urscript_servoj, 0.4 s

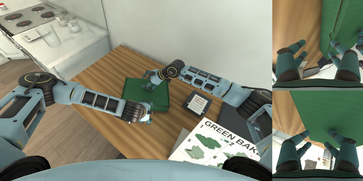R joints 58 40 -75 93 -104 49 48, 543 -59 114, 28 54 -79, -96 11 -26, 45, tips 18 -27 131, 19 34 132, -19 27 131, -19 -26 131. L joints 72 21 -107 119 -144 64 102, 355 -64 88, 34 -36 -87, 91 -11 40, 62, tips 19 40 131, 19 -39 131, -19 -39 131, -19 39 131. Torso joints 794. Base. Head 0 56. Camera 125 -1 642, 56 0 -83, 0 -100 0
servoj([1.0152, 0.7038, -1.3061, 1.6182, -1.8157, 0.8465, 0.8320]) # right
rq_move(153) # right
set_thumb([0.018, -0.027, 0.131]) # right
set_index([0.019, 0.034, 0.132]) # right
set_middle([-0.019, 0.027, 0.131]) # right
set_ring([-0.019, -0.026, 0.131]) # right
servoj([1.2620, 0.3654, -1.8717, 2.0765, -2.5115, 1.1154, 1.7783]) # left
rq_move(113) # left
set_thumb([0.019, 0.040, 0.131]) # left
set_index([0.019, -0.039, 0.131]) # left
set_middle([-0.019, -0.039, 0.131]) # left
set_ring([-0.019, 0.039, 0.131]) # left
set_torso([0.794])
set_base([0.000, 0.000, 0.0000])
set_head([0.0023, 0.9771])

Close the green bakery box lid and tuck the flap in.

servoj([0.9878, 0.6995, -1.3141, 1.6008, -1.8215, 0.8157, 0.8160]) # right
rq_move(130) # right
set_index([0.019, 0.043, 0.132]) # right
servoj([1.2898, 0.5101, -1.8635, 2.1157, -2.3687, 0.8223, 1.6209]) # left
rq_move(200) # left
set_thumb([0.019, 0.018, 0.132]) # left
set_index([0.019, -0.019, 0.131]) # left
set_middle([-0.019, -0.020, 0.131]) # left
set_ring([-0.019, 0.020, 0.131]) # left
set_base([0.000, 0.000, -0.0001])
